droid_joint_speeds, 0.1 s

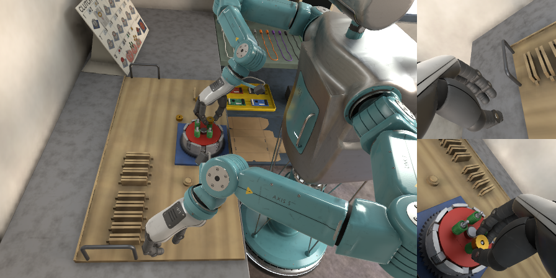R joints 108 15 -98 120 59 -83 94, 428 21 962, -2 -2 -100, 96 26 -3, 17, tips 14 31 124, 24 63 125, 7 62 125. L joints 128 71 -123 108 62 -65 69, 537 418 971, 0 0 -100, -91 -42 0, 21, tips 15 -29 125, 23 -64 126, 7 -65 126. Torso joints 261. Base. Camera 508 676 1552, -8 -69 -72, -100 4 8

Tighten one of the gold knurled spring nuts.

[-0.06, -0.32, 0.07, -0.28, 0.22, -0.61, 0.78, 0.97, -0.008, -0.048, 0.016, 0.007, 0.030, 0.010, 0.003, 0.019, 0.007, 0.01, -0.01, 0.00, 0.00, 0.00, -0.01, 0.01, 0.78, 0.000, 0.000, 0.000, 0.000, 0.000, 0.000, 0.000, 0.000, 0.000, -0.002, 0.000, 0.000, 0.00]
